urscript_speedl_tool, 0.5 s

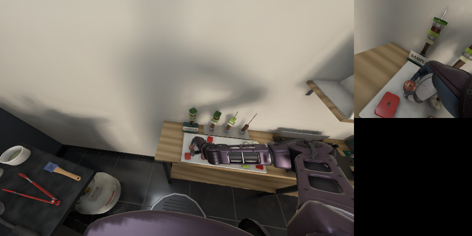R 83 622 284, -34 94 4, 6 -3 100, 14, tips 13 20 105, 12 57 105, 6 36 59, -8 34 53, -18 33 48. Base. Head 8 52. Camera 647, 0 79 62, 100 0 0

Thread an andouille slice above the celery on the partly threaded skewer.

speedl(in_tool([-0.035, 0.035, -0.159, -0.08, 0.00, 0.22]), a=5)
rq_move(255)
set_thumb([0.000, 0.000, 0.000])
set_index([0.000, 0.000, 0.000])
set_middle([0.000, 0.000, -0.008])
set_ring([0.000, 0.000, -0.006])
set_little([0.001, 0.001, -0.005])
set_base([0.000, 0.000, 0.000])
set_head([0.00, 0.00])
